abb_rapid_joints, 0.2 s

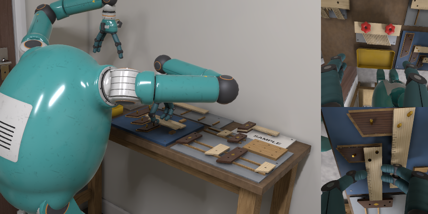R joints 89 69 -58 134 90 -94 86, 365 -167 31, 2 0 -100, 100 -2 2, 27, tips 0 -23 130, 12 21 131, -12 21 131. L joints 122 74 -66 106 -65 106 -25, 439 198 237, 0 0 -100, 0 -100 0, 126, tips 0 75 145, 12 -74 147, -12 -74 147. Torso joints 417. Base. Camera -854 -1062 640, 76 56 -34, 61 -79 5
T_ROB_R: MoveAbsJ [88.6,68.8,-58.0,134.2,90.0,-93.5,86.3], vmax, fine, tool0;
T_ROB_R: g_MoveTo 27.3;
T_ROB_R: Set_thumb [0.0,-23.3,129.8];
T_ROB_R: Set_index [11.5,21.1,130.9];
T_ROB_R: Set_middle [-11.5,21.1,131.0];
T_ROB_L: MoveAbsJ [122.3,74.0,-65.6,106.4,-65.1,105.9,-25.0], vmax, fine, tool0;
T_ROB_L: g_MoveTo 126.1;
T_ROB_L: Set_thumb [0.0,75.1,145.4];
T_ROB_L: Set_index [11.5,-74.0,146.6];
T_ROB_L: Set_middle [-11.5,-74.0,146.6];
Set_torso [417.2];
Set_base [0.0,0.0,0.0];

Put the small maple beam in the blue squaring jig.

T_ROB_R: MoveAbsJ [88.3,68.6,-58.2,134.4,89.5,-93.3,86.4], vmax, fine, tool0;
T_ROB_R: g_MoveTo 12.8;
T_ROB_R: Set_thumb [0.0,-15.8,126.2];
T_ROB_R: Set_index [11.5,14.2,127.8];
T_ROB_R: Set_middle [-11.5,14.2,127.9];
